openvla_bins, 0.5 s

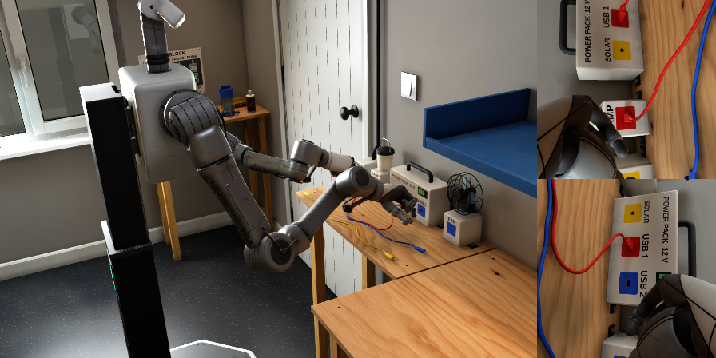R 431 119 1659, 70 71 -9, 48 -38 79, 14, tips 16 30 122, 18 72 124, 7 47 80, -11 43 71. L 284 -11 2013, 32 31 90, -94 -1 34, 14, tips 16 -30 122, 18 -72 123, 7 -47 80, -11 -43 71. Camera 845, -7 -92 -38

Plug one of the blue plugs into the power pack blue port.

133 154 96 130 194 151 34 128 128 128 128 128 128 128 128 128 128 128 128 111 136 140 124 63 106 33 128 128 128 128 128 128 128 128 128 128 128 128
